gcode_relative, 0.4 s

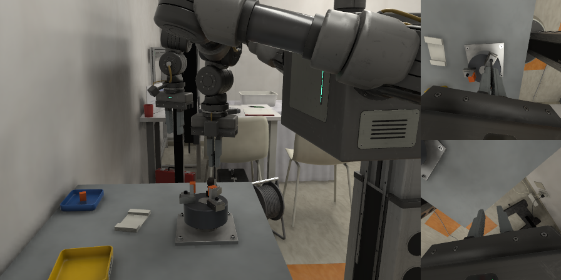R 420 -350 201, 0 0 -100, 82 -57 0, 26. L 330 -97 172, 0 0 -100, -93 37 -1, 4. Base. Camera 460 784 457, -13 -96 -25, -99 13 0

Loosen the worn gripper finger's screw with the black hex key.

T2 G91 G1 X-3.5 Y-0.2 Z2.6 A0.1 B0.0 C44.1 S0.0
